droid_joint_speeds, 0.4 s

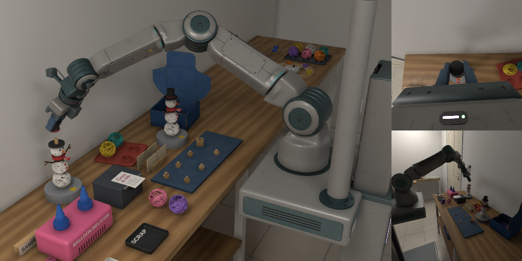R joints 4 58 53 72 101 -50 63, 765 253 254, 58 3 -81, 5 -100 0, 28. Torso joints 588. Base. Camera -260 1284 952, 41 -79 -46, -89 -46 -1

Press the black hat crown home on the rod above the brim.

[-0.02, 0.04, -0.04, 0.00, -0.04, 0.04, 0.04, 0.85, 0.000, 0.000, 0.000, 0.000]
